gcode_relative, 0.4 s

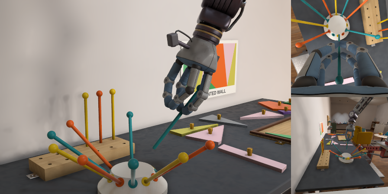R 231 -516 179, 34 -20 -92, -23 -96 12, 0, tips 18 -6 146, 18 7 146, -18 9 147, -18 -11 147. Base. Camera 758 -49 326, -67 -72 -18, -74 68 0

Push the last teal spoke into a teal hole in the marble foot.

G91 G1 X-22.9 Y57.3 Z-11.2 A2.9 B-7.2 C-19.1 S0.0
M100 (index) 0.0 1.0 0.7
